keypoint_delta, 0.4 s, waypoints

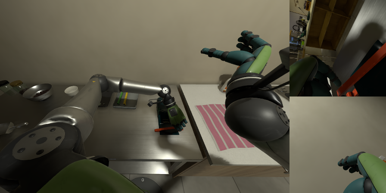R 230 84 303, -27 -10 96, 93 -27 23, 96, tips 15 -12 123, 21 106 124, 4 106 125, -13 107 122, -28 104 102. L 196 504 276, 54 84 -4, -2 6 100, 9, tips 15 -30 124, 15 -65 125, 6 -44 73, -10 -40 65, -21 -39 58. Camera 555, 0 70 72, 100 0 0

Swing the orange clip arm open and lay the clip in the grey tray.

R500500500 L498500500501500496501501505t500498501i500504500m500500502r500501501l500500501
